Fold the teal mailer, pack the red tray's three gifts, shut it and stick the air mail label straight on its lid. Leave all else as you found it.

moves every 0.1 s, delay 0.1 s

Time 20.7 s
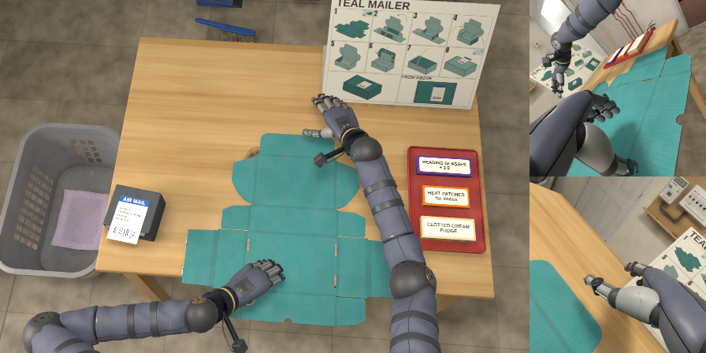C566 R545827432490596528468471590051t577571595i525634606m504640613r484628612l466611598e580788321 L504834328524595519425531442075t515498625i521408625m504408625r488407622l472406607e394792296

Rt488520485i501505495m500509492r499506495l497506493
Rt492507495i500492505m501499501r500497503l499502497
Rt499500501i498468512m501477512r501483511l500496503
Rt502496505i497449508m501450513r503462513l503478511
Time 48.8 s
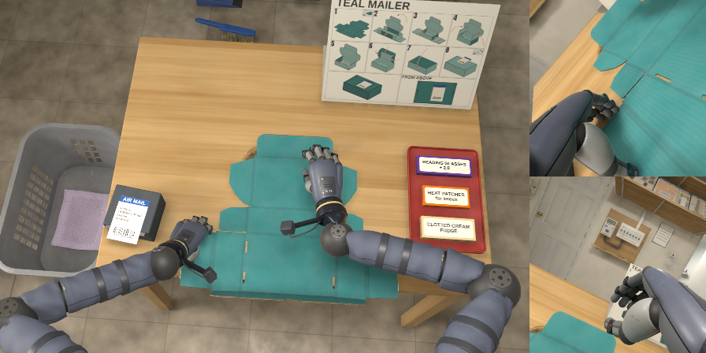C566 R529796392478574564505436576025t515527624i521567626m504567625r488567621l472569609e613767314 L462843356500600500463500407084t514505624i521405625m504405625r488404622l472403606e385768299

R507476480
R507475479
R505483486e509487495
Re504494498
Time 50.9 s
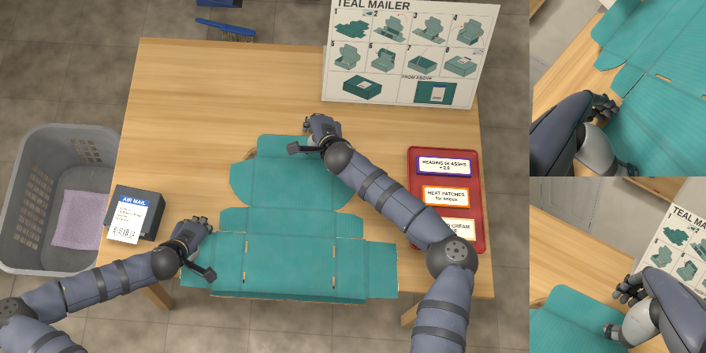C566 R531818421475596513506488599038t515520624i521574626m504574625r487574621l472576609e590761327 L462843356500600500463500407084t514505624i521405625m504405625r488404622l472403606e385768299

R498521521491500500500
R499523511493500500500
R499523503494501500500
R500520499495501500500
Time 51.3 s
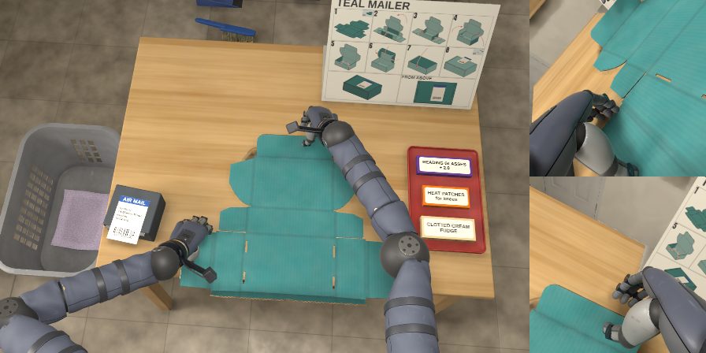C566 R531827428474596499506502600038t515520624i521574626m504574625r487574621l472576609e570766330 L462843356500600500463500407084t514505624i521405625m504405625r488404622l472403606e385768299

R499518497496500500500
R499516496496500500500
R498515496496500499500
R499515495496500499500
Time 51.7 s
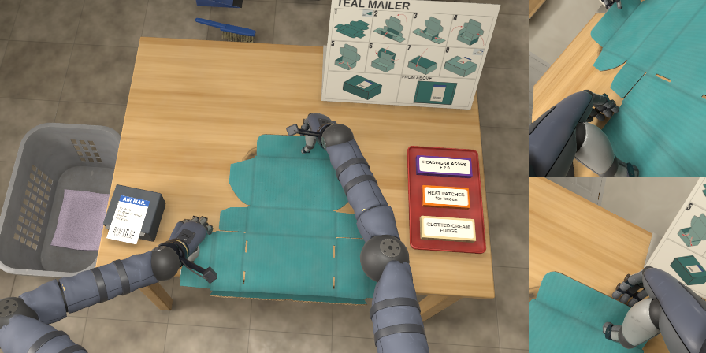C566 R531834426473596493506509599038t515520624i521574626m504574625r487574621l472576609e562769330 L462843356500600500463500407084t514505624i521405625m504405625r488404622l472403606e385768299

R498513495497500500500
R499508498498500500500
R500503500
hold
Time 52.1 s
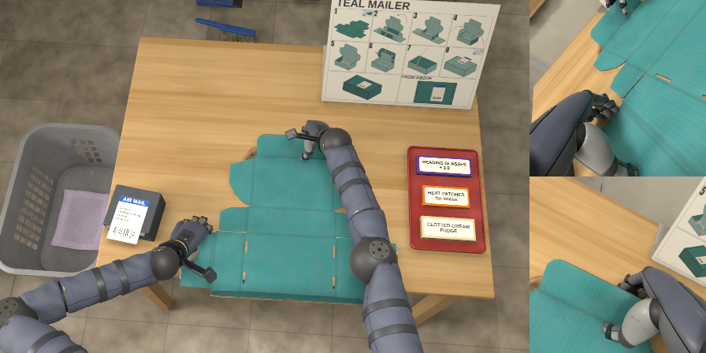C566 R531839424473596489506514599038t515520624i521574626m504574625r487574621l472576609e557771329 L462843356500600500463500407084t514505624i521405625m504405625r488404622l472403606e385768299

hold
Rt500506500i500494500m500495500r500495500l500495500
hold
Ri500494500r500495500
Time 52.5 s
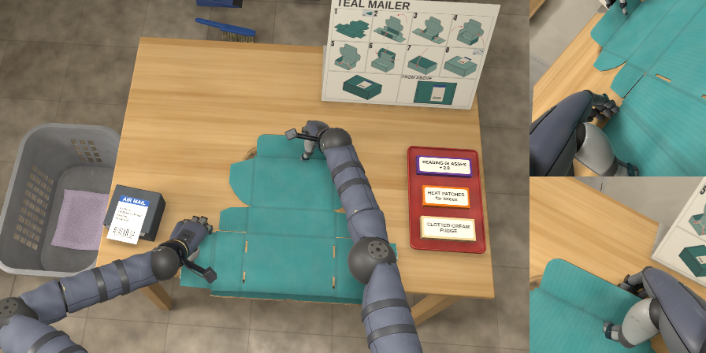C566 R530839423473596488506514599033t515523624i521571626m504572625r487572622l472574609e557771329 L462843356500600500463500407084t514505624i521405625m504405625r488404622l472403606e385768299

Rt500505500i500494500m500495500r500495500l501495500
Rt500504500i500494500m500495500r500495500l501495500
Rt500504500i500494500m500495500r500495500l500495500
Rt500504500i500494500m500495500r500495500l500495500
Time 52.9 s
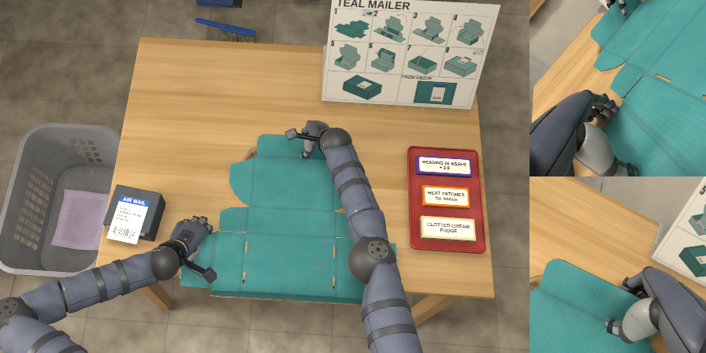C566 R530839423473596488506514599021t515529624i521563626m504565625r488566622l473567609e557771329 L462843356500600500463500407084t514505624i521405625m504405625r488404622l472403606e384768299

Rt500504500i500494500m500495500r500495500l500494500
Rt500504500i500493500m500495500r500495500l500494500
Rt500504500i500493499m500495500r500495500l500494500
Rt500504500i500493499m500495500r500495500l500494500
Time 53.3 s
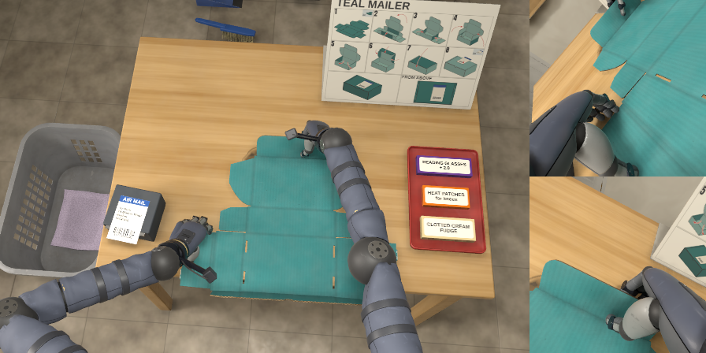C566 R531839423473596488506514599010t515533624i521556626m504560625r487560622l472561610e557771329 L462843356500600500463500407084t514505624i521405625m504405625r488404622l472403606e384768299

Rt500505500m500495500r500495500l500494500
Rt499505500i500499500m500495500r500495500l500495500
Rt499500500m500495500r500495500
Rt500506498i499496499m500500499r500494500l500496500
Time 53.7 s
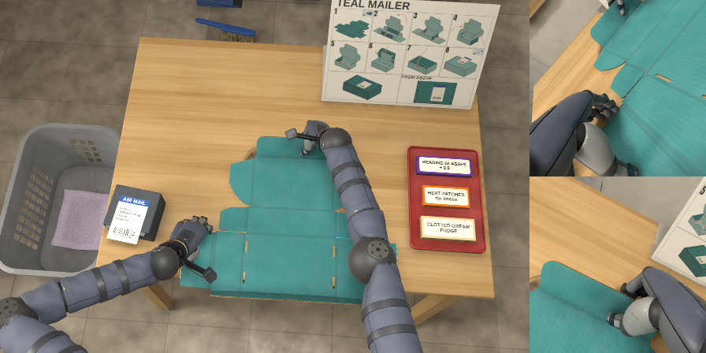C566 R531839423473596488506514599002t515536625i521553626m504554625r487554622l472554610e557771329 L462843356500600500463500407084t514505624i521405625m504405625r488404622l472403606e384768299

Rt501514495i499491497m500499499l501498499
Rt502522491i499488495m501497497l501498499
R500502502i499488495r501496498l501498499
R500499503501500500500t502522491i499488495l501499500
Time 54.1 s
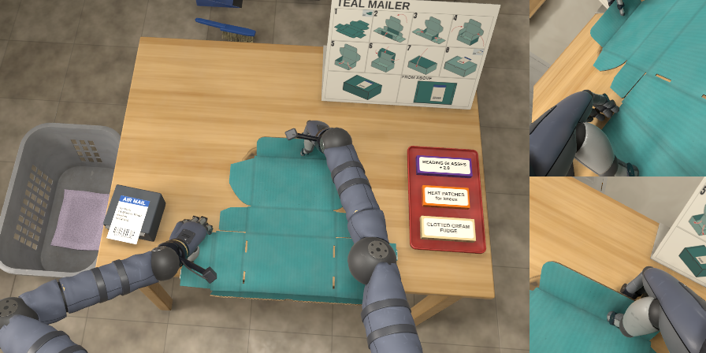C566 R530839423473596488506514599000t515538624i521551625m504552624r487550622l472552609e557771329 L462843356500600500463500407084t514505624i521405625m504405625r488404622l472403606e385768299

R500493505503501500500m500497499r501496498
R500491500505501500500l501498500e547494504
R501491496505500499500
R502492495505500500500m500498499
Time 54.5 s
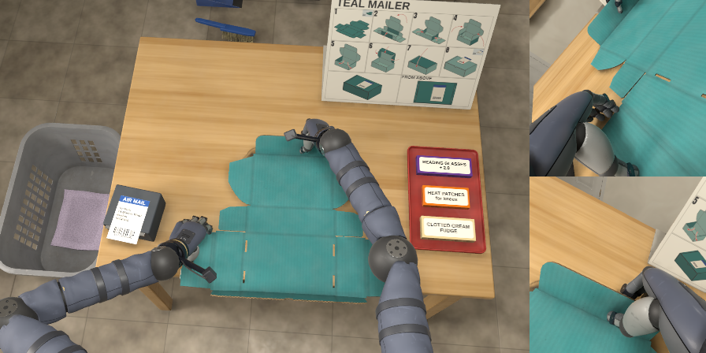C566 R530836423474596493506509599000t515538624i521551625m504551624r488550622l472552610e567770329 L462843356500600500463500407084t514504624i521405625m504405625r488404622l472403606e385768299

R500490498505501500500
R499488497506501500500
R499479494510500499500
R500470489514500499500
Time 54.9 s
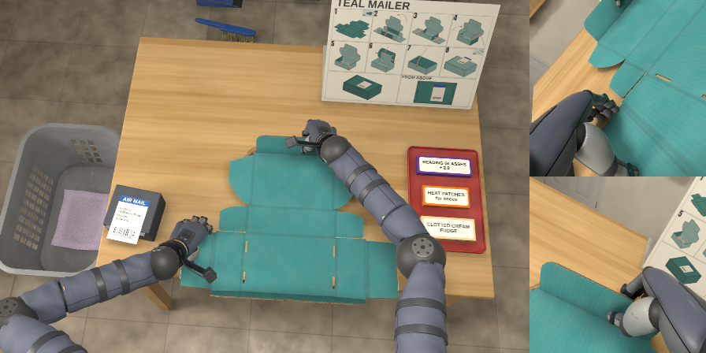C566 R530830421474597502506499600000t515538624i521551625m504551624r488550622l472552610e579766329 L462843356500600500463500407084t514505624i521405625m504405625r488404622l472403606e385768299

R499465481517500499500
R498463474519500499500
R497461471521500500500e538494485
R496461470522500500500e532498485
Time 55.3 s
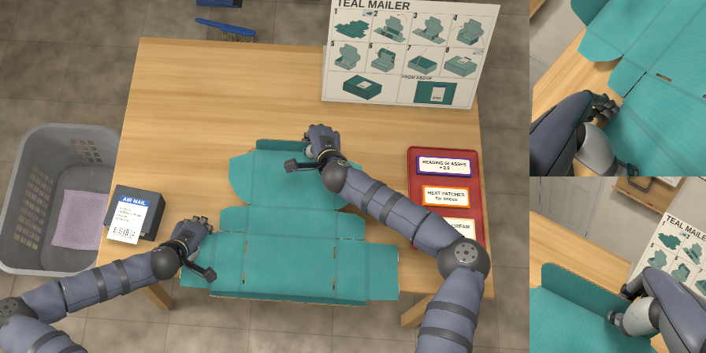C566 R530814413477593528506472596000t515538624i521551625m504551624r487550622l472551610e597758325 L462843356500600500463500407085t513505623i521405625m504405625r488404622l472403606e385768299

R496468467520500500500
R496476465519500500500
R495481464519500499500
R495483464518500499500e512514489
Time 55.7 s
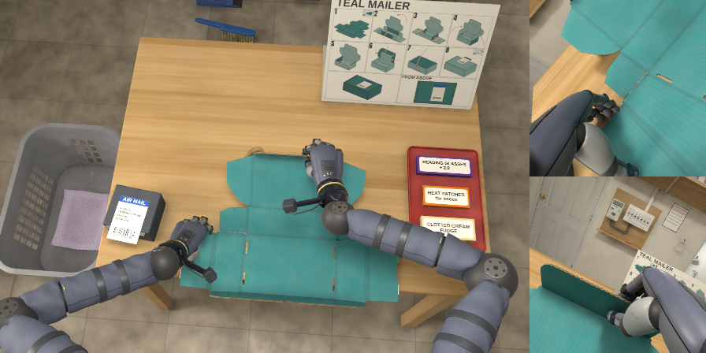C566 R530800399478580556505444582000t515538624i521551625m504551624r487550622l472551610e610760318 L462843356500600500463500407085t513505623i521405625m504405625r488404622l472403606e384768299

R495484464518500499500e511512490
R495485463519499499500e508513491
R495490457520499499500e505518491
R495496452521500499500e502523492
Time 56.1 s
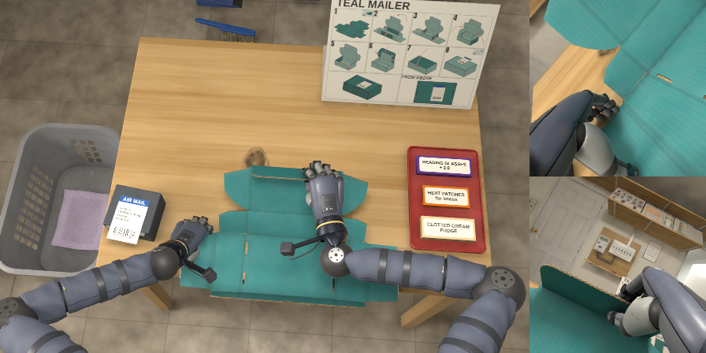C566 R528791383479560577504422562000t515538624i521551625m504551624r487550622l472551610e615766313 L462843356500600500463500407085t513505623i521405625m504405625r488404622l472403606e385768299

R495499449522500499500t504521492l500498499e498525493
R495502449522500499500e495527493
R495508452520500499500e493529493
R495515454519500499500e490530493
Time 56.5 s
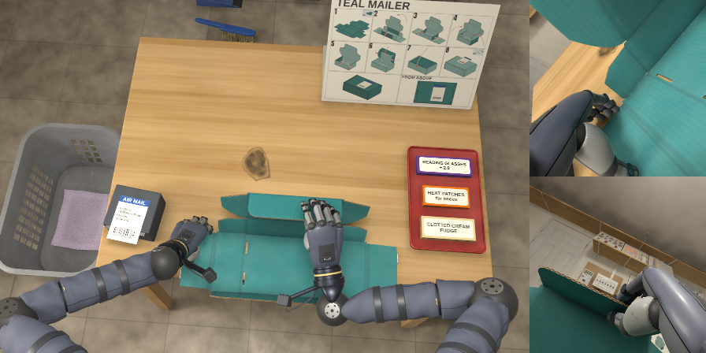C566 R527788361480532593502406533000t515538624i521550625m504552624r487551622l472550609e615776310 L462843356500600500463500407085t513505623i521405625m504405625r488404622l472403606e385768299

R496519454518500499500e491535487
R496518460515500499500e496539478
R498509491503500499500i499490496r501494497l500499500e503523481
R500499524491500500500
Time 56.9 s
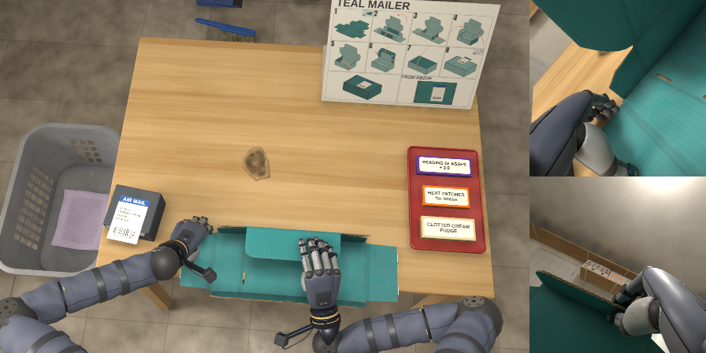C566 R525792342480509598501400510000t515537625i521550625m504552624r487551622l472550609e612790304 L462843356500600500463500407084t513504623i521405625m504405625r488404622l472403606e385768299

R500495540486500500500
R500494543484500500500
R501494542483500500500e505479510
R501495542483500500500e503477511
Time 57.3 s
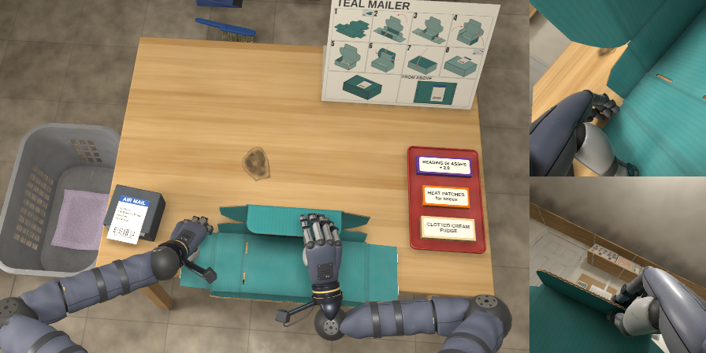C566 R527789358480527594502404528000t515537625i520550625m504552624r487551622l472550609e615787304 L462843356500600500463500407084t513505623i521405625m504405625r488404622l472403606e385768299

R500500544482500500500e502479510
R500507546480500501500e500481510
R500511547478500501500e498481511
R500513548478500501500e495481512
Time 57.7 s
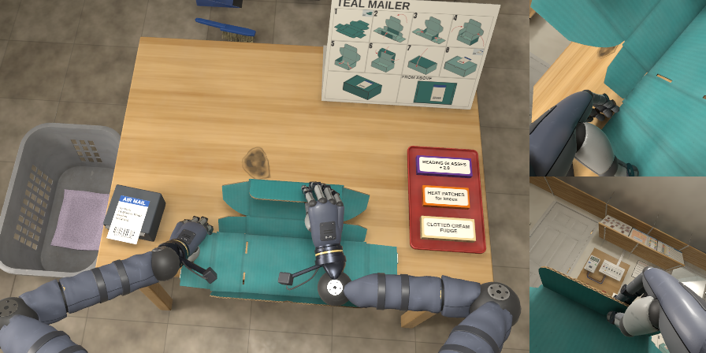C566 R528790375479551584504415553000t515538624i520550625m504551624r487551622l472550610e616777308 L462843356500600500463500407085t513505623i521405625m504405625r488404622l472403606e385768299

R500513548478500501500e493480513
R499512545479500500500e490481514
R499507529487500500500e493488509
R499503512495500501500
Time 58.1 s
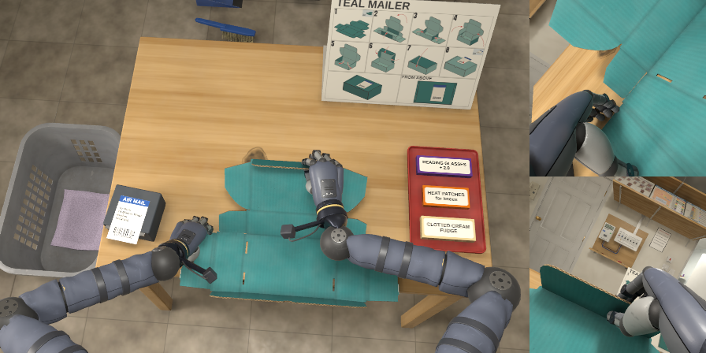C566 R529795393478573565505434575000t515538625i520550625m504551624r487550622l472551610e613769313 L462843356500600500463500407085t513505623i521405625m504405625r488404622l472403606e385768299

R499501503
hold
hold
hold
R498501503
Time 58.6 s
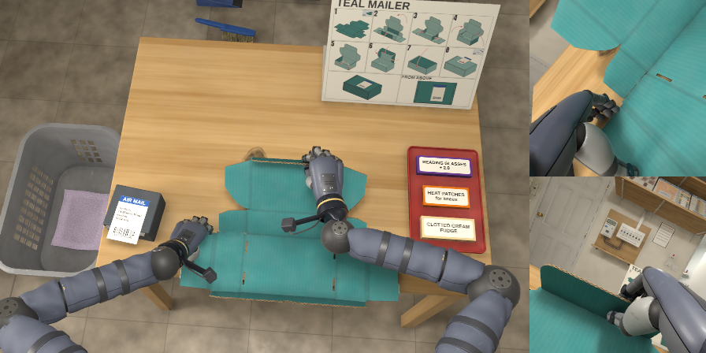C566 R529795394478574564505436576000t515538625i520551625m504551624r487550622l472551610e613768314 L462843356500600500463500407085t513505623i521405625m504405625r488404622l472403606e385768299

R498501503500501500500
hold
hold
R499502502t502511496i500495498m500499500r500498499
Rt499500500i500499500m500499500r500499500l500499500
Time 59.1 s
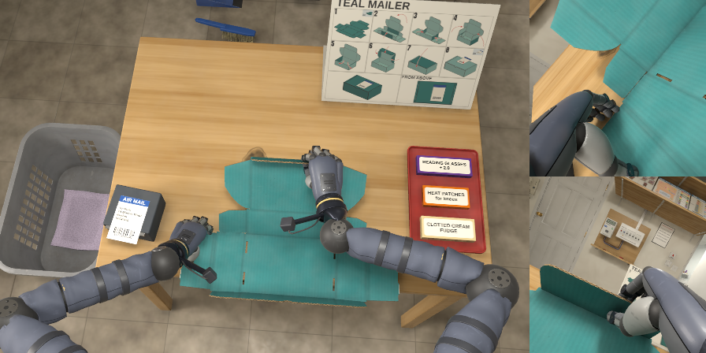C566 R529795394478574564505435576000t515538625i520550625m504551624r487550622l472551610e612768314 L462843356500600500463500407085t513505623i521405625m504405625r488404622l472403606e385768299

Rt500498500i500502500m500502500r500502500l500502500
Rt500498500i500503500m500503500r500503500
Rt500497500i500506501m500505500r500505500l500504500
Rt500493500i500511500m500509501r500512500l500511500
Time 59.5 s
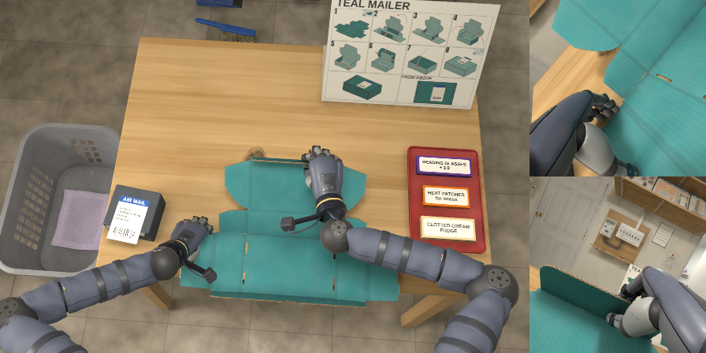C566 R529795394478574564505435576003t515535625i521552626m504553624r487552622l472552610e612768314 L462843356500600500463500407085t513505623i521405625m504405625r488404622l472403606e385768299

Rt500490500i500516500m500513501r500516500l500518500
Ri500512499m500512501l500514500
Rl500509499
Rl501503499
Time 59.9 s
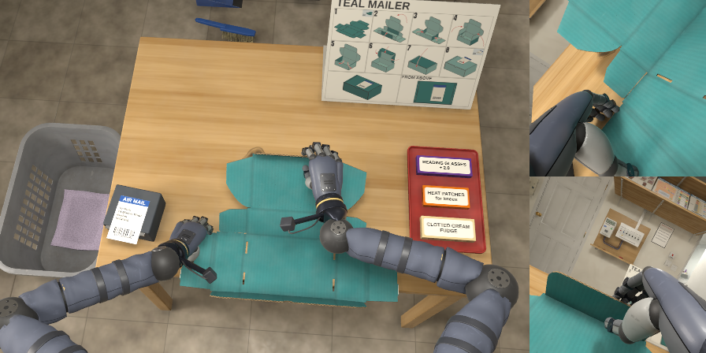C566 R529795394478574564506435576025t515526625i521567626m504565625r487567622l472568610e612768314 L462843356500600500463500407085t513505623i521405625m504405625r488404622l472403606e385768299

hold
hold
R500497499
R502489493
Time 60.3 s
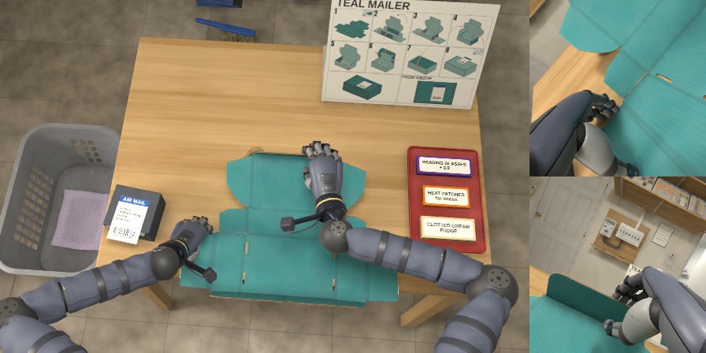C566 R529795394478574564505435576029t515524625i521569625m504568625r487569622l473571609e612768314 L462843356500600500463500407085t513505623i521405625m504405625r488404622l472403606e385768299

R504483489t500501500
R505482488
R505483489e511487495
R505482489
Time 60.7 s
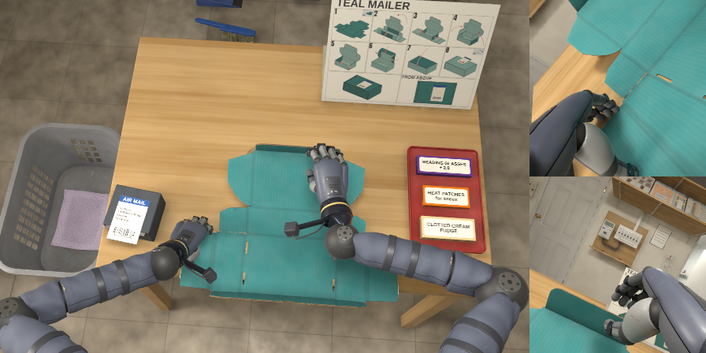C566 R531788389478574564506435576029t515525625i521569625m504569625r487569622l473571609e616765312 L462843356500600500463500407085t513505623i521405625m504405625r488404622l472403606e385768299

R503487492
R500495497
R499500501
hold
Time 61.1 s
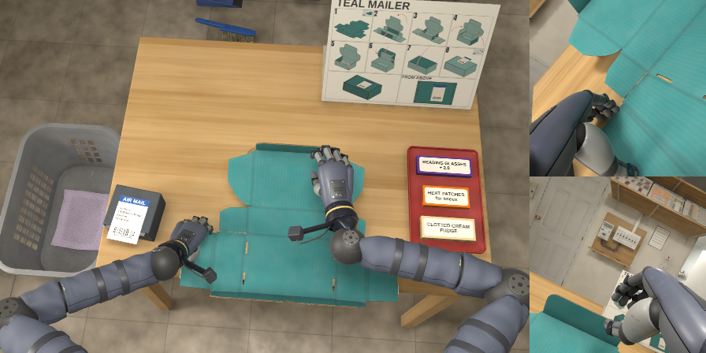C566 R532783385478574564506435576029t515525625i521569625m504569625r487569622l473571609e618761311 L462843356500600500463500407085t513505623i521405625m504405625r488404622l472403606e385768299

hold
R499507526493491494500
R500513550488482489500e496472507
R501512557487480488500e488465513
R501511552487482489500e479459517 Le499506496
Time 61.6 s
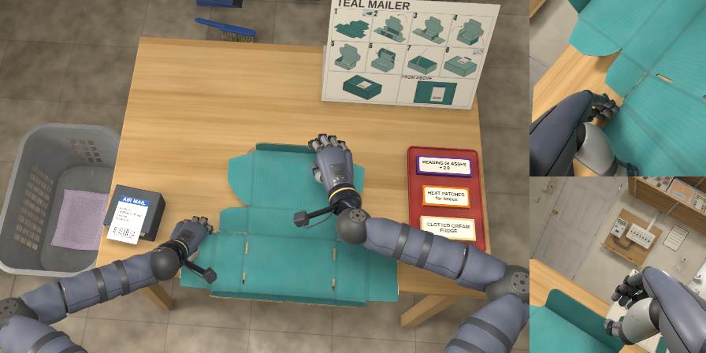C566 R532786395477581554490443581028t515525625i521569625m504569625r487569622l473571609e618756312 L462843356500600500463500407084t513505623i521405625m504405625r488404622l472403606e385768299

R500508540491486492500e475460516
R500506527495491495500e480473511
R500509519496493496500e482479508
R500510517496494496500e480480508
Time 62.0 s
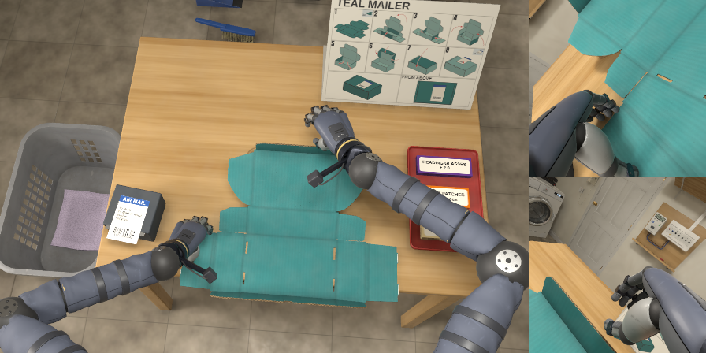C566 R533790411478590537466458584028t515525625i521569625m504569625r487569622l473571609e608741319 L462843356500600500463500407085t514505624i521405625m504405625r488404622l472403606e385768299

R500509517496494496500e478485509
R499511517496494496500e481498509
R499515516496493496500e487517509
R499521515495493496500e490535509
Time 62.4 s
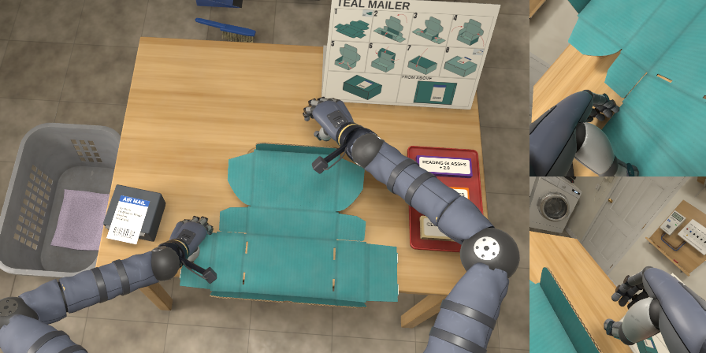C566 R533794418480593529456464583028t515525625i521569625m504569625r487569622l473571609e600736323 L462843356500600500463500407085t513505623i521405625m504405625r488404622l472403606e385768299

R499522514495492496500e488541509
R499529513495490494500
R498539511495488493500
R497545507495487492500
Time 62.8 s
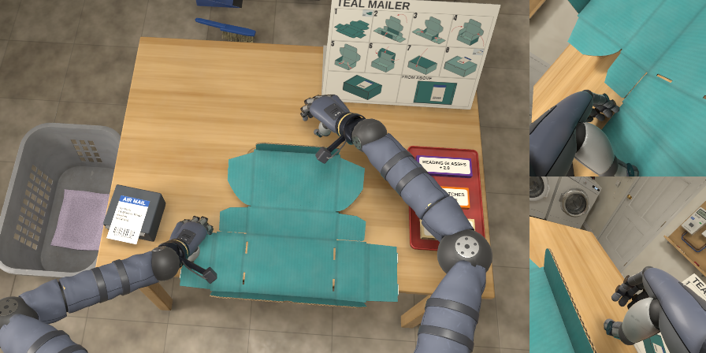C566 R534804423483597519444474579028t515525625i521569625m504569625r487569622l473571609e593751327 L462843356500600500463500407085t513505623i521405625m504405625r488404622l472403606e385768299

R498545504495488492500
R498531502497492495500
R499514502
hold
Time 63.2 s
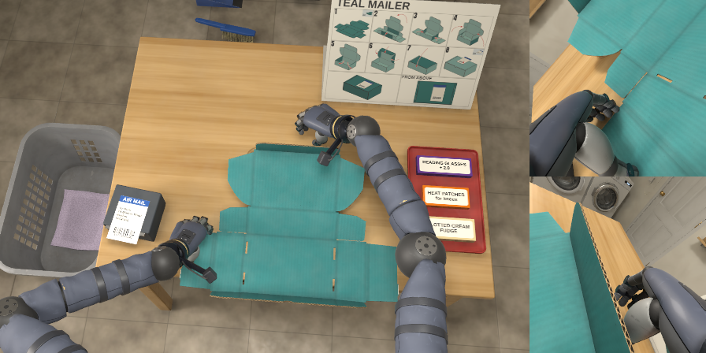C566 R533821424489599510430485570028t515525625i521569625m504569625r487569622l473571609e578764330 L462843356500600500463500407085t513505623i521405625m504405625r488404622l472403606e385768299

R500501502500500499500
hold
R499501501
R499496491500497500500
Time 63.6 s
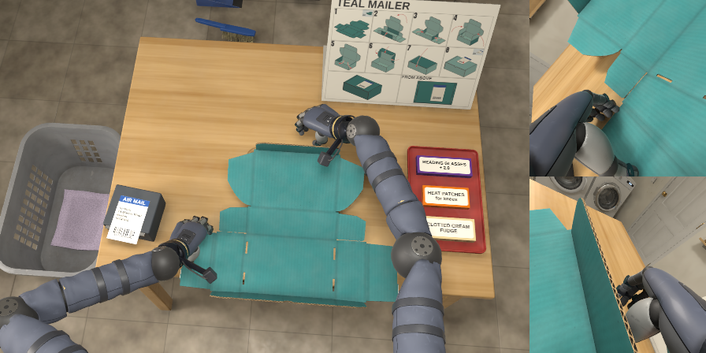C566 R533821424490599510429486569028t515525625i521569625m504569625r487569622l473571609e577764330 L462843356500600500463500407085t513505623i521405625m504405625r488404622l472403606e385768299

R498490477499494499500
R497484467499490499500e542484493
R495479464499487499500
R495478464499485499500
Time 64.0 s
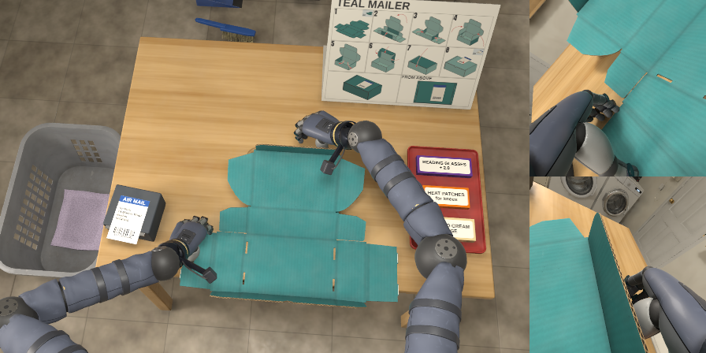C566 R532817415490599509423487563028t515526625i521569625m504569625r487569622l473571609e590760327 L462843356500600500463500407085t513505623i521405625m504405625r488404622l472403606e385768299

R494478464498484499500t502499500
R495480463498485499500t503498500
R496480462499486499500e522488490
R496484461499486499500e521489489
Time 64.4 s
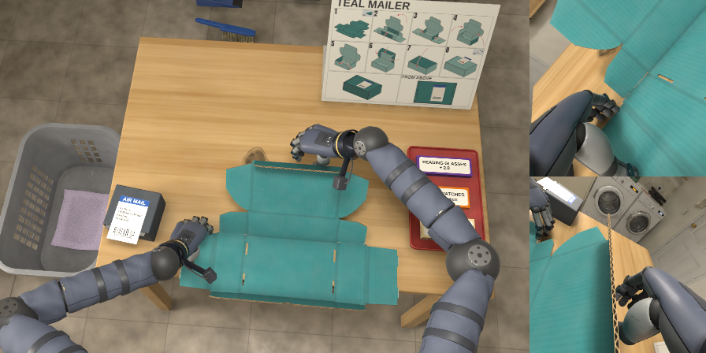C566 R530806398490599505411489544028t514526624i521569625m504569625r487569622l473571609e602755323 L462843356500600500462500407085t513505623i522405625m504405625r488404622l472403606e384768299

R496487460499487499500e519490490
R497490459499488499500t501499500e519492489
R497492459499489499500
R497494459499490499500
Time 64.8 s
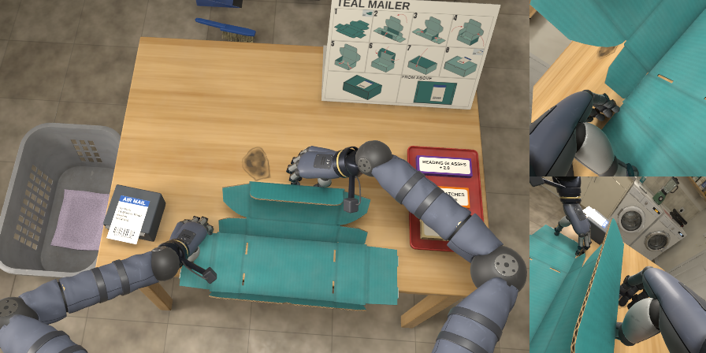C566 R529800380491600503404491525029t515525624i521569625m504569625r487569622l473571609e611750318 L462843356500600500462500407085t513505623i522405625m504405625r488404622l472403606e385768299

R498498458499491499500
R499504459499493498500t500499500e515496488
R501512460499494498500t499500500e516498487
R503521465499496499500i501499500
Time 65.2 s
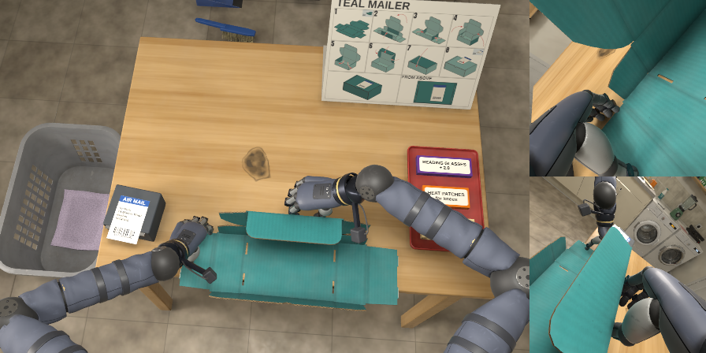C566 R528799361493600502401493512030t516524624i520569625m504569625r487569622l473571609e618748312 L462843356500600500462500407085t513505623i522405625m504405625r488404622l472403606e385768299

R505530471499497499500t499501500
R507536480
R507540490
R507540500e502515497
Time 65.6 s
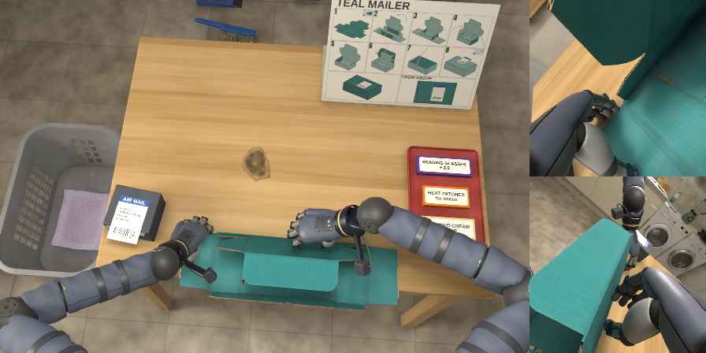C566 R530810347494600501400494508029t515525624i521569625m504569625r487569622l473571609e624753307 L462843356500600500462500407085t513505623i522405625m504405625r488404622l472403606e385768299

R507537508
R505531514
R504526517
R503522515
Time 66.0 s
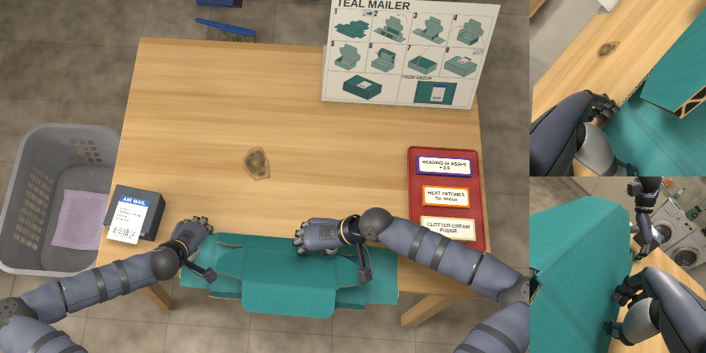C566 R533826349494600501400494508028t515525624i521568625m504569625r487569622l473571609e623760307 L462843356500600500462500407085t513505623i522405625m504405625r488404622l472403606e385768299

R501520509
R501520505i499501501
R502523502
R501522498i499503502
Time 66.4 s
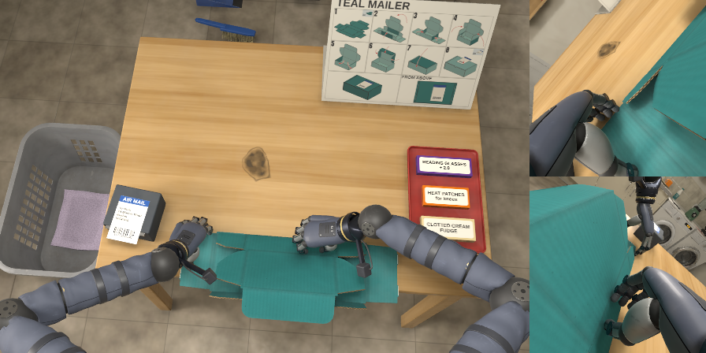C566 R534831352493600501401493507027t515525624i521566624m504569625r487569622l473571609e621764308 L462842356500600500463500407084t513504624i521404625m504405625r488404622l472403606e385768299

R501516495i501505502
Ri501506502 Lt502496501
hold
Ri502506501
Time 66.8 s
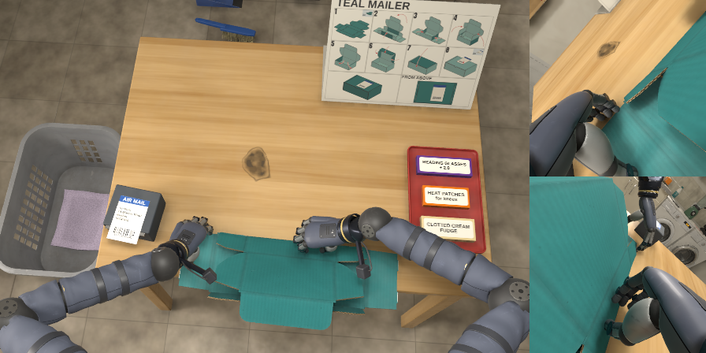C566 R534835353493600502401493508027t515525624i519566625m504569625r487569622l473571609e621766307 L462843356500600500462500407085t512505623i522405625m504405625r488404622l472403606e384768299

Ri502505501
hold
Ri502504501
Ri503504501
